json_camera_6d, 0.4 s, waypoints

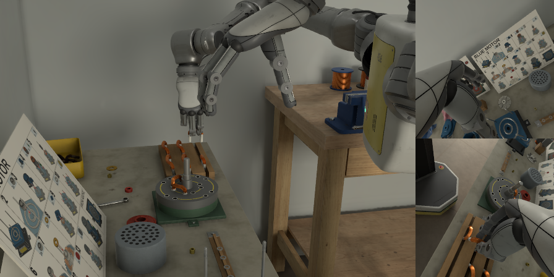R -35 -27 1332, -2 76 66, 5 65 -75, 3, tips 17 40 134, 26 59 135, 7 59 135, -11 47 60. L 59 -55 694, 0 94 35, 97 -8 22, 104, tips 9 10 133, 25 -112 135, 6 -113 135, -11 -113 131. Base. Camera 566, 0 -94 -35
{"right": {"position": [-0.035, -0.027, 1.332], "rotation": [0.999, -0.020, 0.050, 0.050, 0.655, -0.754], "gripper": 0.003, "thumb": [0.017, 0.040, 0.134], "index": [0.026, 0.059, 0.135], "middle": [0.007, 0.059, 0.135], "ring": [-0.011, 0.047, 0.060]}, "left": {"position": [0.059, -0.055, 0.694], "rotation": [-0.239, -0.341, 0.909, 0.971, -0.082, 0.225], "gripper": 0.104, "thumb": [0.009, 0.010, 0.133], "index": [0.025, -0.112, 0.135], "middle": [0.006, -0.113, 0.135], "ring": [-0.011, -0.113, 0.131]}, "base": [0.000, 0.000, 0.000]}

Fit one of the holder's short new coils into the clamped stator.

{"right": {"position": [-0.032, -0.021, 1.299], "rotation": [0.878, -0.173, 0.447, 0.450, 0.620, -0.643], "gripper": 0.000, "thumb": [0.017, 0.051, 0.130], "index": [0.025, 0.054, 0.133], "middle": [0.006, 0.054, 0.133], "ring": [-0.011, 0.046, 0.061]}, "left": {"position": [0.059, -0.055, 0.694], "rotation": [-0.239, -0.340, 0.909, 0.971, -0.082, 0.224], "gripper": 0.104, "thumb": [0.009, 0.010, 0.133], "index": [0.025, -0.112, 0.135], "middle": [0.006, -0.113, 0.135], "ring": [-0.011, -0.113, 0.131]}, "base": [0.000, 0.000, 0.000]}
